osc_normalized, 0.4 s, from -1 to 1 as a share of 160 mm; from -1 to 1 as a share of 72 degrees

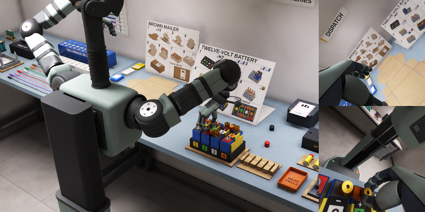R 419 -200 126, 0 0 -100, -87 50 1, 13, tips 12 27 104, 20 51 105, 5 54 105, -9 36 47. L 434 357 402, 0 0 -100, -100 0 0, 81, tips 13 10 103, 18 -89 104, 3 -89 105, -11 -90 102. Base. Camera -822 -1018 1087, 66 57 -50, 63 -78 -6

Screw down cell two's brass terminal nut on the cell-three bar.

[0.002, 0.007, 0.000, 0.000, 0.000, 0.000, 1.00, 0.002, -0.019, 0.013, 0.000, 0.004, 0.006, 0.003, 0.006, 0.006, 0.000, 0.000, 0.000, 0.003, 0.009, -0.004, 0.000, 0.000, 0.000, -1.00, 0.000, 0.000, 0.000, 0.000, 0.000, 0.000, 0.000, 0.000, 0.000, 0.000, 0.000, 0.000, 0.000, 0.000, 0.000]
